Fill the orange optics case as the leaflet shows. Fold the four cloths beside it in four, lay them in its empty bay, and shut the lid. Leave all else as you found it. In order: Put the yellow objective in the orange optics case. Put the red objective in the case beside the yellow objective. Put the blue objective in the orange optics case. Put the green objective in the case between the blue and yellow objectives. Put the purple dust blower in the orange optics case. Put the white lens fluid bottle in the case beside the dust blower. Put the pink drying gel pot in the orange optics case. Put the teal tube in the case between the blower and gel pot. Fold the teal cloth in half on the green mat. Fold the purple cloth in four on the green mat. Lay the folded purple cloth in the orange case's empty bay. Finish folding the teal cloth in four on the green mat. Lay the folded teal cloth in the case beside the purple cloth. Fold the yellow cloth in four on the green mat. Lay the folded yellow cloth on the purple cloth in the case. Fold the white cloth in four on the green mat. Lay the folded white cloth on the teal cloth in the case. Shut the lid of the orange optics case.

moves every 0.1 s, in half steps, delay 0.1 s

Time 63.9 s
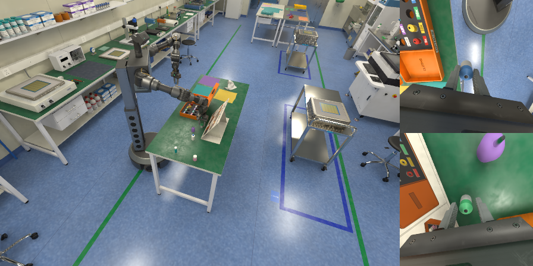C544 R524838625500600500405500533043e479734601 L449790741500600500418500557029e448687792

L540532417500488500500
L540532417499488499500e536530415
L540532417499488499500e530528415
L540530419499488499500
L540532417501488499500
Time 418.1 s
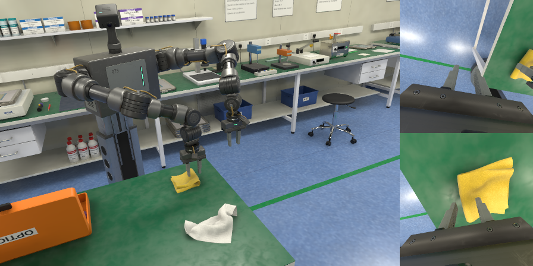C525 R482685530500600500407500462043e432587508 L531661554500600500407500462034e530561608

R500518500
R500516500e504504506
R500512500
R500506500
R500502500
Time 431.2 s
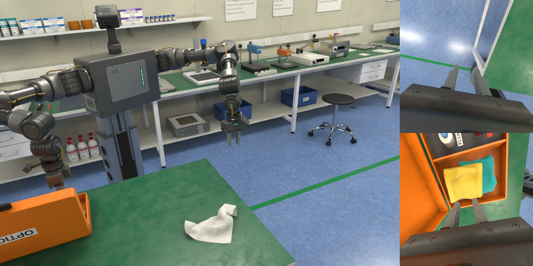C525 R364657461500600500461500592029e308569470 L531661554500600500408500461036e530562608

R535496515500476500503 L488498492500474500500
R543498519502470500500 L484498493500470500500
R545498520502466500500 L482498491500466500503
R547498520500466500500 L480498489500466500500
R547496520500466500504 L480498491500466500500
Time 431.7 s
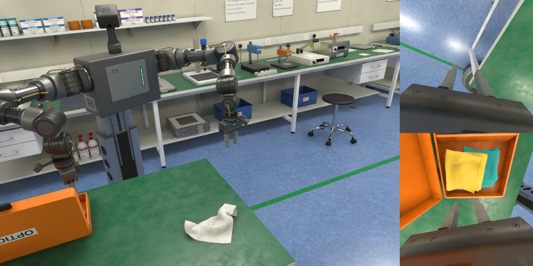C525 R374656465500600500441500580035e317566466 L527661552500600500420500440040e530563607

R547496520500466500500 L480498491500466500500
R547496522500466500500 L482498491500464500503e496502490
R547498522500466500500 L482496491500464500500e494498488
R547498520500466498504 L480496491500466500500
R545498520500466498500e548488492 L480496491500466500500
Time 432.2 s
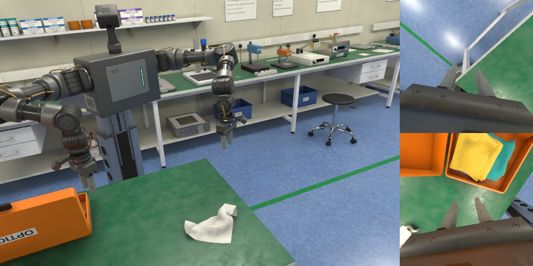C525 R386655470500600500418500558039e331564462 L522660550500600500444500417043e528564604

R547496520500466500500 L480498491500466500503
R549496520500466500500 L480498491500466502500
R547498520500466500504 L482500491500466502500
R547498520500466500500 L482498489500464500500
R547498520500466500500 L480496491500464500503
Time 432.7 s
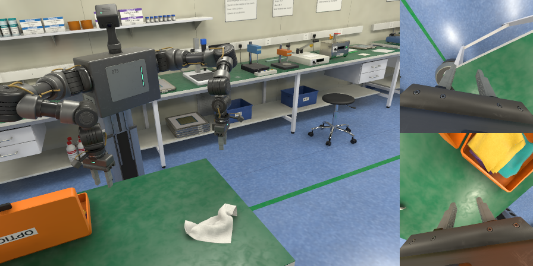C525 R399655476500600500404500529047e345562460 L517660547500600500472500404046e527565602

R547498518500466500500 L480496491500466500500
R547498516500466500503 L482498491500466500500e492494486
R549498516500466500500 L482498491500466500500
R549498514500466498500 L482496491500466500500
R548500512500466498500e548492508 L480496489500466500500e494494486
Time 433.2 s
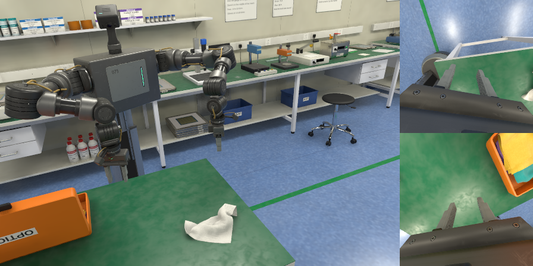C525 R411654480499600500400499498050e360561461 L512659544500600500505500400049e526566598

R548500510500466500500 L480498491500466500500e489486484
R548500510500466500500 L480496491500464500500e489492484
R548502510500466500500 L480498491500464500500e492502486
R550502508500466500500 L480498491500466500500
R550502508500466500500 L482498491500466500500
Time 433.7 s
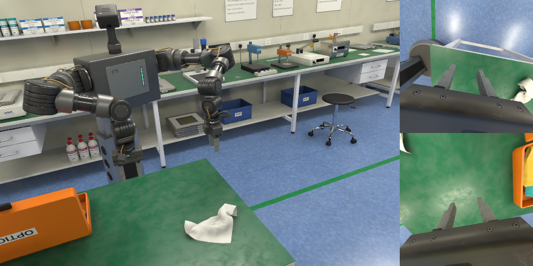C525 R424655483500600500406500466050e373560463 L506658542500600500537500407049e523565595

R548502508500466500500 L482498491500466500500e492494488
R548502508500466498500 L482498491500466500500e490486486
R550502506500466498500 L480496489500466500500e490490486
R550502506500466500500 L480496491500464500500
R548502508500466500500 L480496491500464500500
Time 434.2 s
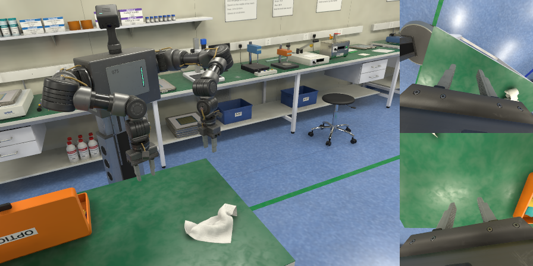C525 R438655485500600500421500438050e386560467 L501658539500600500564500424049e521564591

R550502508500466500500 L482498491500466502500
R550502508500466500500 L482498491500466502500e490496486
R550502508500466498500 L480498491500466500500e485486483
R550502508500466498500 L480496489500466500500e485492483
R548502506500466500500 L480498491500466500500e490504486
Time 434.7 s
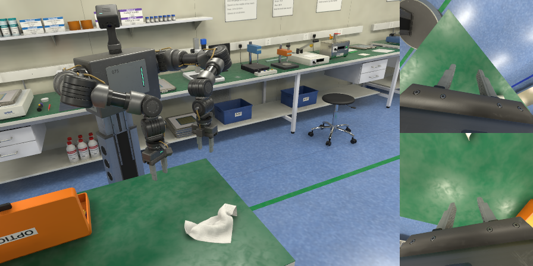C525 R451656487500600500445500417050e398560473 L496657536500600500586500448049e518563587

R546502506498468500500 L482498491500466500500e492506488
R542500507498472498500 L486498492500470500500e492502490
R530500505500480498500 L488498494500478500500e494500492
R518500501500488500500 L492498496500488500500e494492494
R508500500500494500500 L496498498500494500500
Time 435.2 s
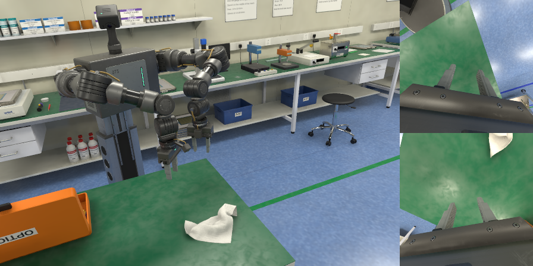C525 R463656489500600500469500405050e408560480 L492657534500600500597500474049e516564584

L498500500
hold
hold
hold
B500500504
B500500511
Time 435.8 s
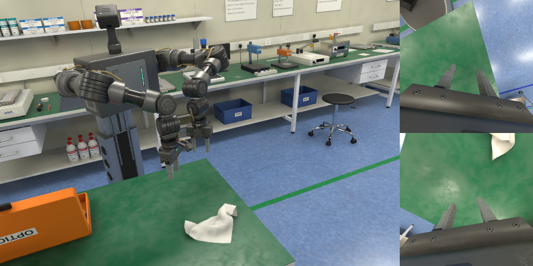C525 R464656489500600500471500404050e409560481 L491656534500600500597500477049e515563584

B500500520
R502500504 B500500529
L502500504 B500500537
B500500544
R502498502 B500500550
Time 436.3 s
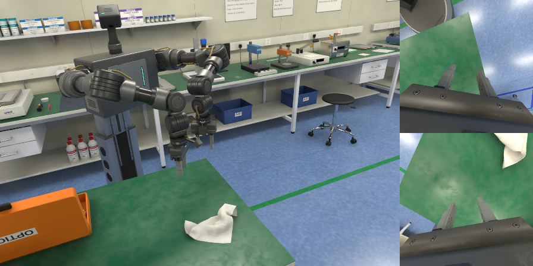C525 R474657496500600500479500402050e420560483 L497656543500600500599500485049e517563595

B500500556
B500500562
L500500502 B500500569
L502500504 B500500572
R500500502 B500500575
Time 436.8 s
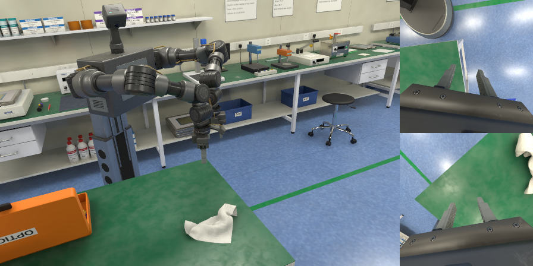C525 R497656519500600500501500400050e448560494 L510657569500600500600500507049e518563625

B499500579
B499500581
B500500583
B500500584
R500500502 B500500584
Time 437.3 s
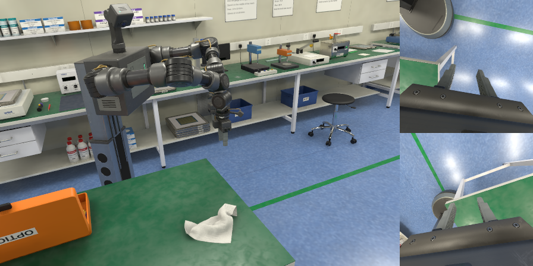C525 R520656556500600500531500405050e479560518 L517656608500600500593500536049e508563663

B500500583
L498498500 B500500580
B500500576
B500500573
B500500569
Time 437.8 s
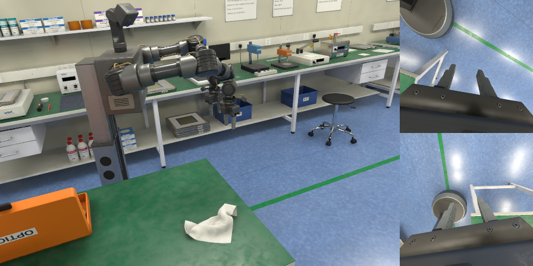C525 R531657600500600500558500419050e503560551 L512657649500600500578500562049e487563698

B500500564
R500498498 B500500559
L500500498 B499500553
B499500546
B500500539
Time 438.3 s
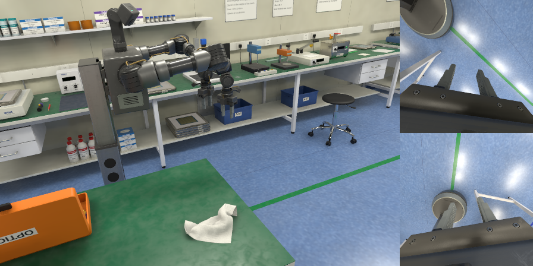C525 R530656634500600500575500434050e514560580 L500657677500600500562500579049e464563720

R500500496 B500500530
L502500498 B500500522
B500500514
R500500496 L500498496 B500500506
B503500502
